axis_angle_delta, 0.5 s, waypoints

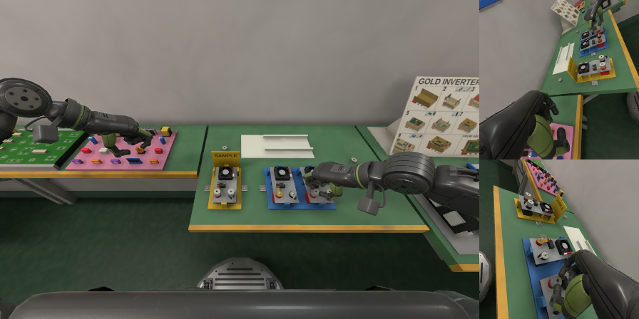R 340 -237 51, 0 0 -100, 73 69 0, 7, tips 18 31 107, 18 61 108, 7 45 62, -10 43 56, -22 42 51. L 420 303 149, 0 0 -100, -57 82 0, 15, tips 17 -26 106, 17 -68 108, 6 -44 74, -10 -40 66, -21 -39 60. Base. Head 0 50. Camera 97 0 496, 64 0 -77, 0 -100 0

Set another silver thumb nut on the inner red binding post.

right position: 0.0 0.2 -0.1; rotation: -0.01 0.00 1.00 45.3; gripper: 1.4; thumb: 0.0 -0.5 0.0; index: 0.0 0.5 0.0; middle: 0.0 -0.1 0.6; ring: 0.0 -0.2 0.5; little: 0.0 -0.1 0.4
left position: 0.0 0.0 0.0; rotation: -0.71 0.70 -0.01 0.1; gripper: 1.5; thumb: 0.0 0.0 0.0; index: 0.0 0.0 0.0; middle: 0.0 0.0 0.0; ring: 0.0 0.0 0.0; little: 0.1 0.0 0.0
base: 0.0 0.0 0.0
